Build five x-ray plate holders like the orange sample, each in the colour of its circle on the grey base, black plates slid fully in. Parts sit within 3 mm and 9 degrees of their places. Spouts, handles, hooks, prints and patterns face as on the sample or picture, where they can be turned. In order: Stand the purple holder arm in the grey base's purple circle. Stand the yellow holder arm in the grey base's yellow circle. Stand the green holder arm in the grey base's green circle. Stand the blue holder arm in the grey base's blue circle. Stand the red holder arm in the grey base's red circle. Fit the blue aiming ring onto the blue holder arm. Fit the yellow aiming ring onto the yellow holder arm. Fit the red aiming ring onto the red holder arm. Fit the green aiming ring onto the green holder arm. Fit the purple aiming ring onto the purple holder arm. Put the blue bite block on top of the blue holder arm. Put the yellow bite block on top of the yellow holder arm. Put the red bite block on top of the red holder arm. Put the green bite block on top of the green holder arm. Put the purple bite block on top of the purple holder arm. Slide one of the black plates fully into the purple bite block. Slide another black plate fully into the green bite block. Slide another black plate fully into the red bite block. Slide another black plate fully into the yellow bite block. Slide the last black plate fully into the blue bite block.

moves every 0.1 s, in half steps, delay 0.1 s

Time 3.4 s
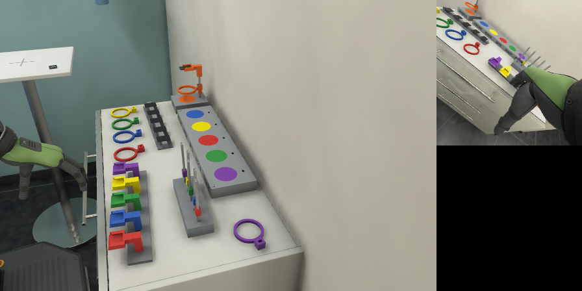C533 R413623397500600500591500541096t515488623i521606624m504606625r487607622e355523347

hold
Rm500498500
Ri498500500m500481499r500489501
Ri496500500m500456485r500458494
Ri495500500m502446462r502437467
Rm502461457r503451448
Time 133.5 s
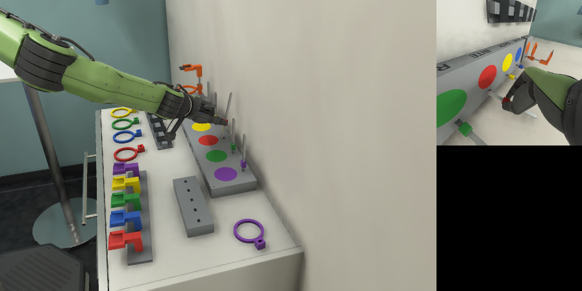C533 R503626476588544519468524591002t516535625i516559626m507544567r490542560e422557408

hold
hold
R498500501499502498500
R498502504499506498500
R497502509498514497500
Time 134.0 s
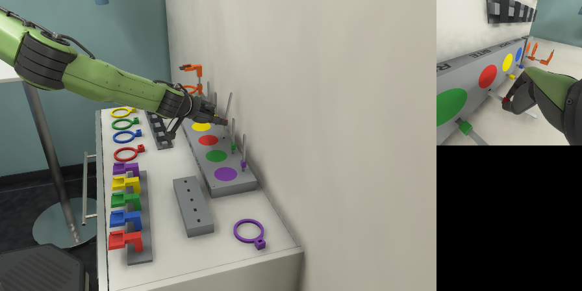C533 R503626476588544518469525591002t516534625i516559626m507544567r490542560e421557408

R498502511499520496500
R496502512502524496500
R498502511502528496500
R500502510503530498500
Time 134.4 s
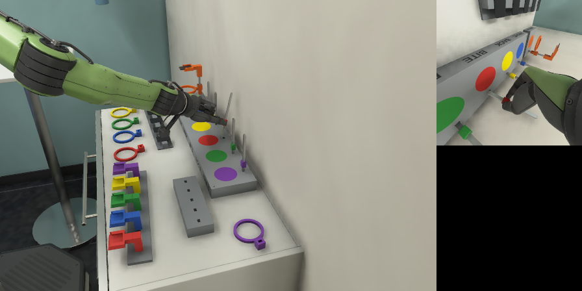C533 R503626478591542506481526595002t516535625i516559626m507544567r490542560e420561408

R504504509507530500500
R503506508507530500500
R502506506506530501500
R501504504504522502500
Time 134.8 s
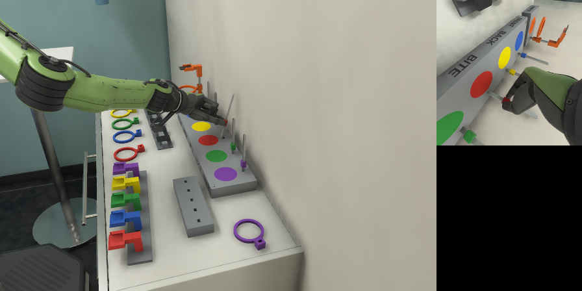C533 R504627478590541487504522597002t516535625i516559626m507544567r490542560e417570411

R501502502503514500500t502507498i501492497m500500501
R501502502501508502500t503508498i501491497m499500500
Rt503510498i501490497m500500499r500501499
R500502500500500500500t503509498i501492498
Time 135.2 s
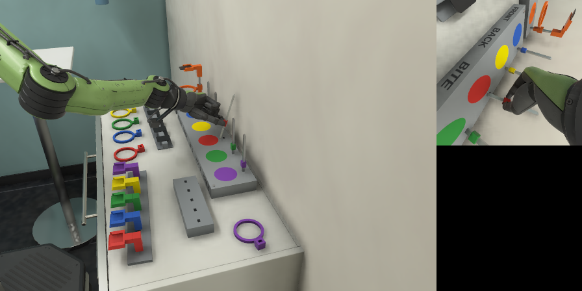C533 R504627479587543477515520597002t515534625i516559626m507544567r490542560e416575414

Rt504510497i502491497m500500498r500500498
Rt504510497i502489497r500500498
Rt504511496i502488496m500500498
Rt504512497r500501499
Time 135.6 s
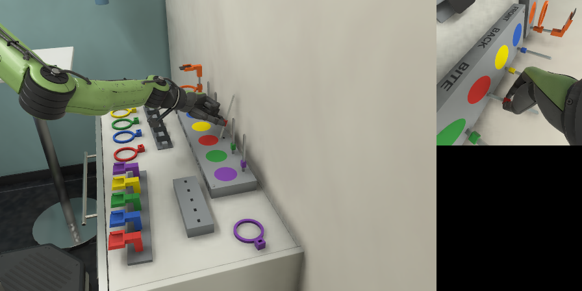C533 R503627479587543477516520597002t515535625i516559626m506545565r490542557e416575414

Rm500500498r500501499
hold
hold
R502500499
R502498499
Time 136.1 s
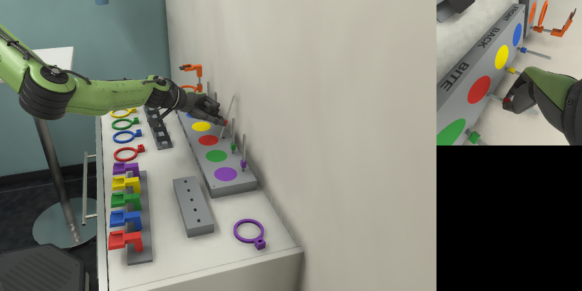C533 R503627479587543477516520597002t515535625i516559626m507545563r490543556e416575414

R500496497
R498494497t503509497i501492497
R498496497t501506498i500494498m500500502r500499501
R498498497m500500503r500499502
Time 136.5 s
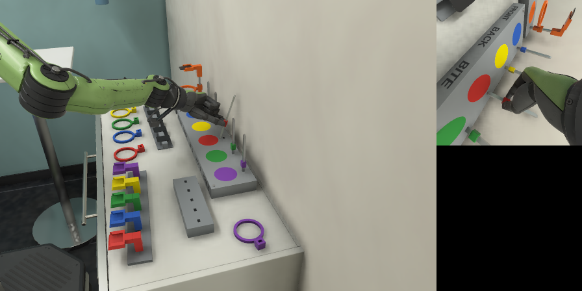C533 R503627478587543477516520597002t517535625i516559626m507545563r490543556e416573413

R499498498500500500500m500500503r500499503
Rm500500503
hold
hold
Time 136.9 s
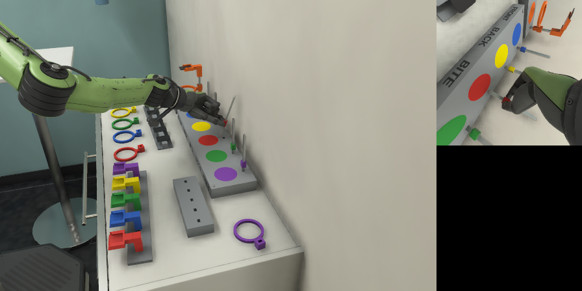C533 R503627478587543477515520597002t517534625i516559626m507544566r490542559e416572412

hold
R501498502
R504498502499500498500
R505498504499498498500
R508500504500498497500
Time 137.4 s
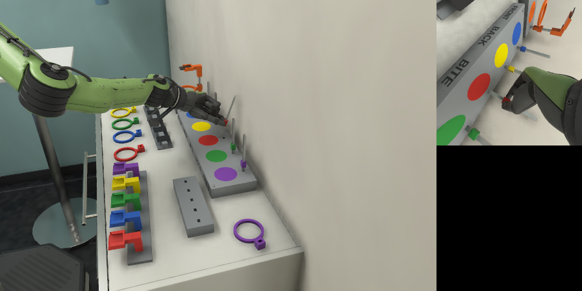C533 R504626478587543477516521597002t517534625i516559626m507544567r490542559e416573413

R508500504
R505504504
R502506503499500498500
hold
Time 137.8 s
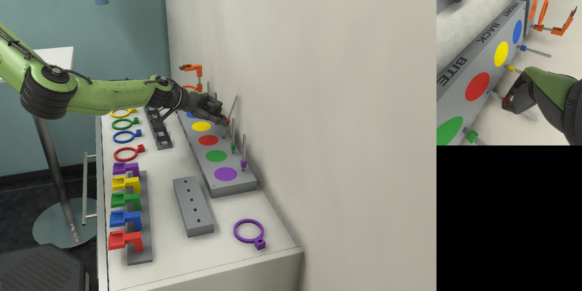C533 R505627479588542478515520597002t517534625i516559626m507544567r490542559e416575414

R498504501
hold
Rt500507498i501493498r500499501
Rt501508498i501492498
